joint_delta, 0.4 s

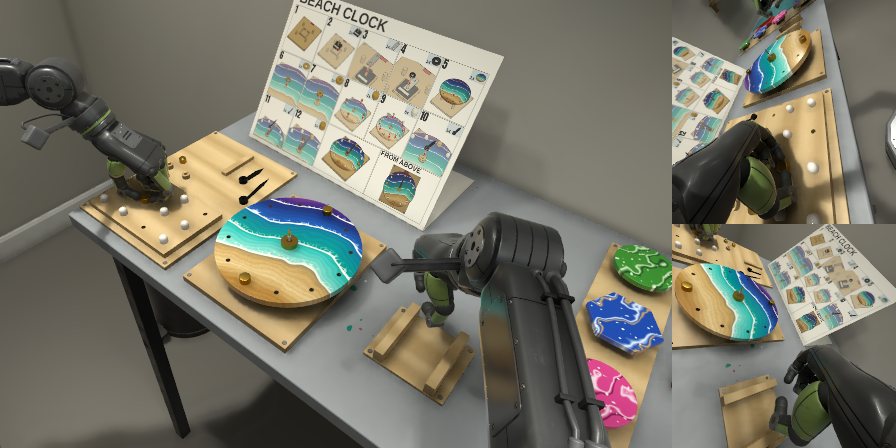R joints 98 41 -96 86 106 -54 -18, 555 -124 77, 0 0 -100, 52 85 0, 10, tips 18 29 106, 17 65 108, 6 44 74, -10 40 66, -21 39 59. L joints 114 94 -120 121 99 -52 -24, 368 337 7, -1 1 -100, -70 72 1, 5, tips 17 -33 106, 18 -62 108, 7 -44 74, -10 -40 66, -22 -40 59. Torso joints 337. Base. Camera 204 -349 571, 48 56 -68, 79 -61 6

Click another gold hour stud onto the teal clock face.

R500500500500500500500501t500501500i500500500m500500500r500501499l500500500 L501499503500501497501497t501497498i501504498m500500497r500500497l501500497 B500500500
